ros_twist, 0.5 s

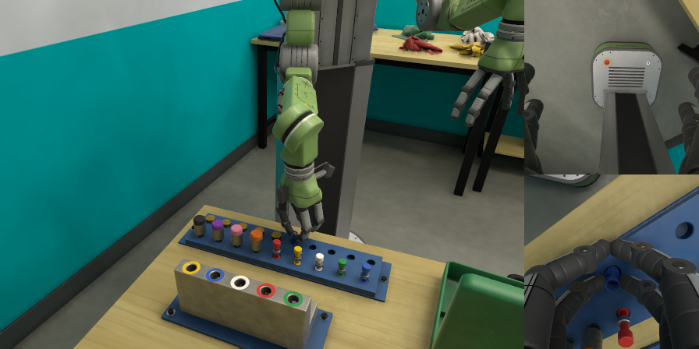R 309 -297 46, -2 9 -100, 97 23 0, 0, tips 18 -7 146, 18 6 146, -18 14 147, -18 -13 147. L 374 103 283, 0 0 -100, 0 -100 0, 126, tips 18 74 147, 18 -74 147, -18 -74 147, -18 74 147. Base. Camera 904 -635 595, -79 33 -51, 39 92 -1

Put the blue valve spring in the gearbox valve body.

right_twist: {linear: {x: 0.042, y: -0.073, z: 0.148}, angular: {x: 0.00, y: 0.00, z: 0.00}}
right_gripper: {position: 0.000}
right_thumb: {thumb_x: 0.000, thumb_y: 0.000, thumb_z: 0.000}
right_index: {index_x: 0.000, index_y: 0.000, index_z: 0.000}
right_middle: {middle_x: 0.000, middle_y: 0.000, middle_z: 0.000}
right_ring: {ring_x: 0.000, ring_y: 0.000, ring_z: 0.000}
left_twist: {linear: {x: -0.001, y: 0.000, z: 0.000}, angular: {x: 0.00, y: 0.00, z: 0.00}}
left_gripper: {position: 0.126}
left_thumb: {thumb_x: 0.000, thumb_y: 0.000, thumb_z: 0.000}
left_index: {index_x: 0.000, index_y: 0.000, index_z: 0.000}
left_middle: {middle_x: 0.000, middle_y: 0.000, middle_z: 0.000}
left_ring: {ring_x: 0.000, ring_y: 0.000, ring_z: 0.000}
cmd_vel: {linear: {x: 0.000, y: 0.000}, angular: {z: 0.000}}
